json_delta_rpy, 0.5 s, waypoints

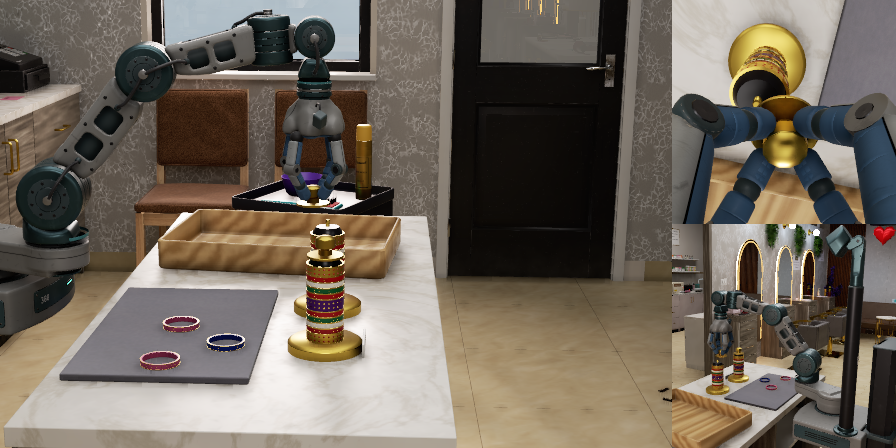R 654 40 1108, -1 0 -100, -87 49 1, 26, tips 0 -21 157, 22 0 157, 0 23 157, -22 0 157. Base. Camera 984 -1840 1494, -15 96 -23, 99 15 0

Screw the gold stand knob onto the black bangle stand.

{"arm": {"position": {"x": 26.1, "y": -2.5, "z": -15.9}, "rotation": {"roll": 0.1, "pitch": -0.4, "yaw": 5.8}, "grip": 0.07, "thumb": {"thumb_x": 0.0, "thumb_y": 14.7, "thumb_z": -7.2}, "index": {"index_x": -21.9, "index_y": 0.0, "index_z": -11.5}, "middle": {"middle_x": 0.0, "middle_y": -22.6, "middle_z": -11.8}, "ring": {"ring_x": 21.4, "ring_y": 0.0, "ring_z": -10.8}}}
